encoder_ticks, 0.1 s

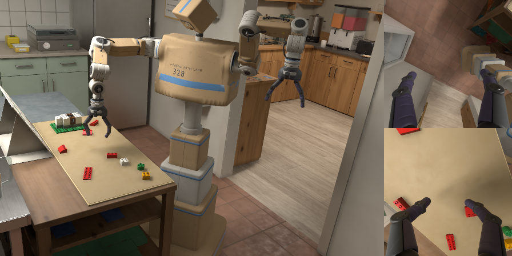R joints 96 31 -116 77 -69 10 27, 452 -314 91, 0 0 -100, -33 94 0, 69, tips 0 -44 146, 0 43 147. L joints 137 -2 93 94 84 46 -94, 300 501 382, 0 0 -100, 0 -100 0, 126, tips 0 75 146, 0 -74 147. Torso joints 596. Base. Camera 1806 629 831, -87 -30 -38, -36 93 9
3142,2406,729,2924,1266,2158,2356,69,0,-44,146,0,43,147,3607,2027,3106,3121,3008,2574,983,126,0,75,146,0,-74,147,596,0,0,2048

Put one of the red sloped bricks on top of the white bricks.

3124,2294,728,2841,1274,2181,2303,70,0,-44,146,0,43,147,3607,2028,3106,3120,3008,2575,983,126,0,75,146,0,-74,147,596,0,0,2048
